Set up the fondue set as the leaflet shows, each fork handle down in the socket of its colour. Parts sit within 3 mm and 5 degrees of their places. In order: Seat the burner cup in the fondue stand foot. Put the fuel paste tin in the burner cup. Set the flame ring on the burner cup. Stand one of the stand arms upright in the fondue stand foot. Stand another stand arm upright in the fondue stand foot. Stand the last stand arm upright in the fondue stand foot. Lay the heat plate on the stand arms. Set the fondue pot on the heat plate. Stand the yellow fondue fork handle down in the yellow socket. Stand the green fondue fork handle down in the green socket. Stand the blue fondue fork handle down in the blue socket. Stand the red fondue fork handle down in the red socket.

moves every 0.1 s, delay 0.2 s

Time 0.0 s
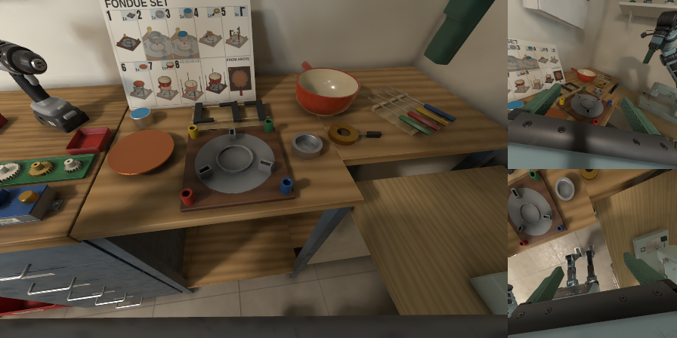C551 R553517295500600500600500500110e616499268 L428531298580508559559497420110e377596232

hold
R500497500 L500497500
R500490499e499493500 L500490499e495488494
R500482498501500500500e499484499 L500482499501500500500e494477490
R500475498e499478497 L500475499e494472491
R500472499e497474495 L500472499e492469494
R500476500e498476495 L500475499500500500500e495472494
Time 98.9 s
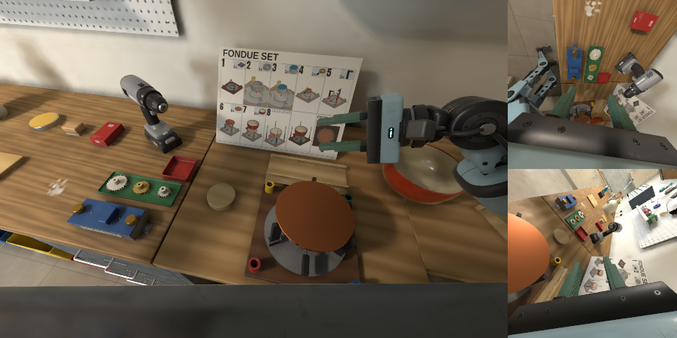C551 R534567328413539531477413544040e628581261 L376543315542589519523469592058e357541243

R520523511505502482500
R522522512505503482500
R523521512504503481500
R525520511504503481500
R528518512504503482500
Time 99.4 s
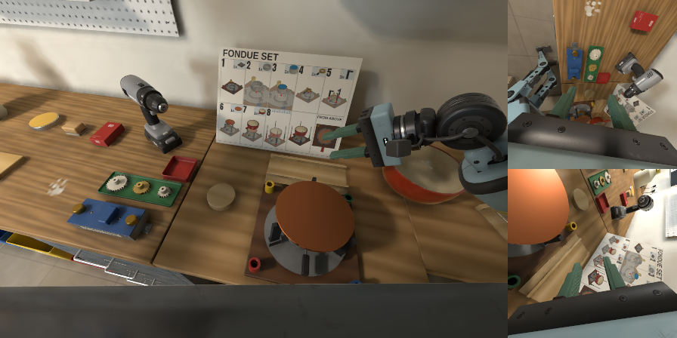C551 R544581334432562539450422537040e631577261 L376543315542589519523469592058e357541243

R530517511503504482500
R530515511502504481500
R531514511502504481500
R532512511502504482500
R534510510501505482500
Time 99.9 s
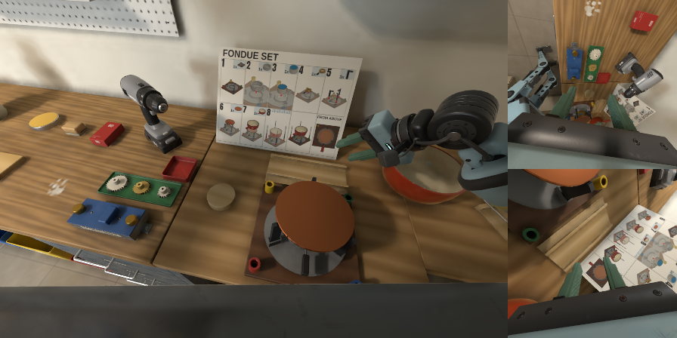C551 R560591340461579547427442536040e632573262 L376543315542589519523469592058e357541243

R535508509500506482500
R535507508500506482500
R535506507499506482500
R536504505499507482500
R535502504498507484500
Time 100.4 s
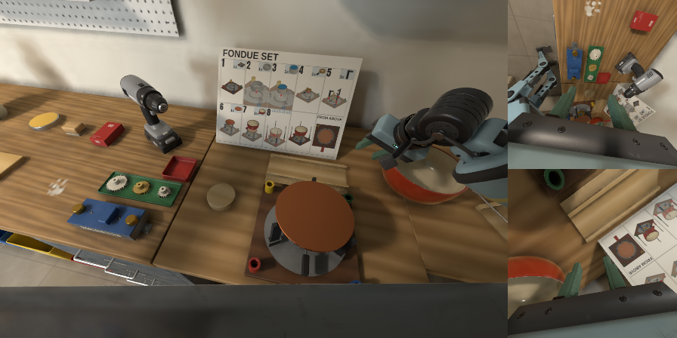C551 R579597346494586550415469543040e632570264 L376543315542589519523469592058e357541243

R532501503498507486500
R524501502498505489500
R515500501499503492500
R507500501499502496500
R502500500
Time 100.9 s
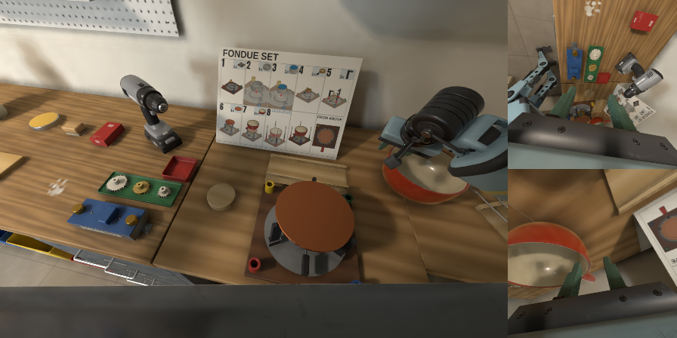C551 R596598348525585546416495554040e632568266 L376543315542589519523469592058e357541243

hold
hold
hold
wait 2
R504508504
R507516507
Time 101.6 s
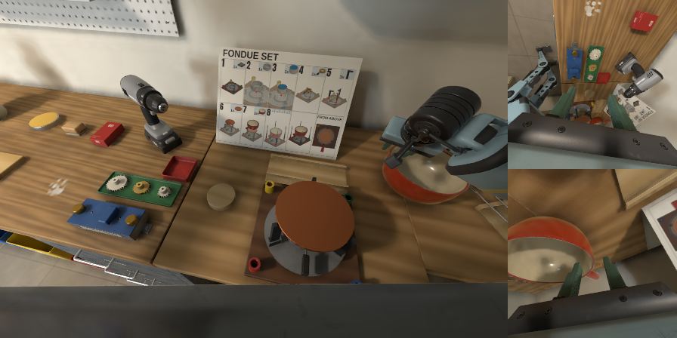C551 R598598348528585545417499555040e632568266 L376543315542589519523469592058e357541243

R507519508
R506518509
R505516508
R504515507
R504513506
